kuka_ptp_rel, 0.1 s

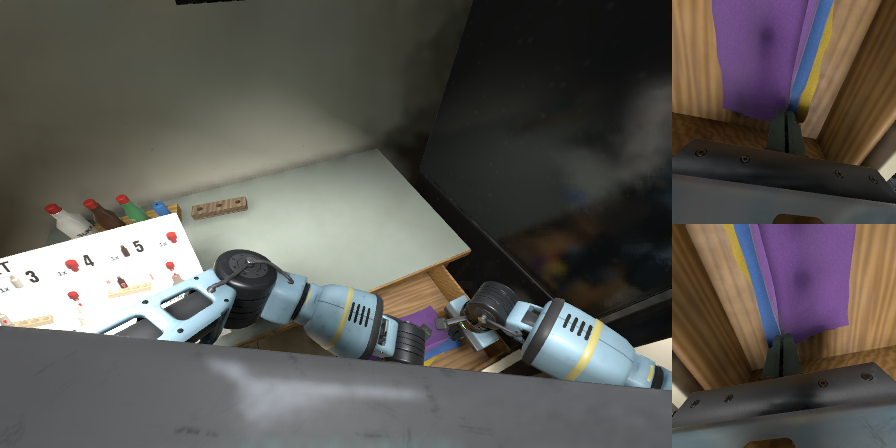R joints 41 50 -62 102 -133 73 110, 354 -293 710, 0 0 -100, 88 47 0, 2. L joints 71 -8 -113 81 58 -70 40, 255 -109 712, -1 -1 -100, -88 -47 1, 2. Torso joints 487. Base. Head 5 50. Camera 130 7 1405, 64 6 -77, 9 -100 0

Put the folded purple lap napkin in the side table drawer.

R: GRIP(0.2)
L: PTP_REL {A1 -0.10, A2 -0.07, A3 -0.04, A4 -0.11, A5 -0.06, A6 0.03, A7 0.01}
L: GRIP(0.0)
